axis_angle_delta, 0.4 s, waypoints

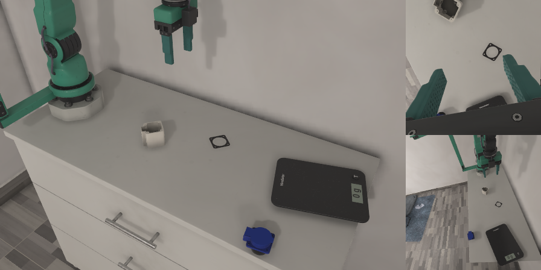R 395 33 276, 0 0 -100, -1 100 0, 71. Camera 877 -633 679, -41 66 -63, 85 52 -1

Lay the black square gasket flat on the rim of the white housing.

position: 5.7 2.4 -10.7; rotation: 0.00 0.01 1.00 22.4; gripper: 5.6
